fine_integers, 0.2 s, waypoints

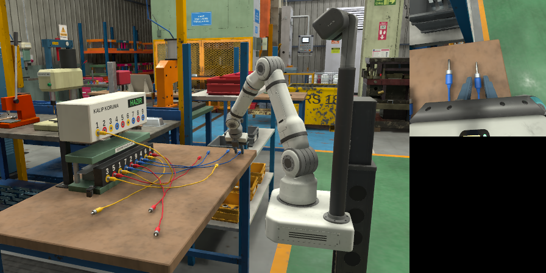R 375 -444 878, -5 -54 -84, -100 9 0, 26. Base. Camera 54 1419 1381, 26 -94 -22, -96 -26 -1
37531,-44407,87786,18006,-19755,5253,2573,0,0,0

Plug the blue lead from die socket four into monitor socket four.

37537,-44414,87422,18012,-19751,5260,2573,8,0,0
